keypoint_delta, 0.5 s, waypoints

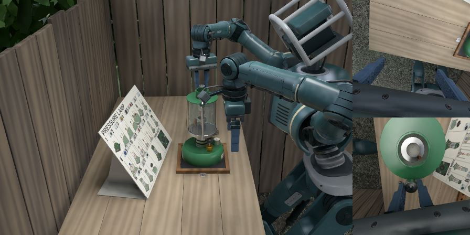R 76 583 1422, 0 100 0, -97 0 -23, 25. L 138 550 956, 0 100 0, 4 0 100, 110. Base. Camera 881, -2 45 89, 100 4 0

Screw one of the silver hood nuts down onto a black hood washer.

R499500500481500460521500537 L499500500501499499501499499 B500500500
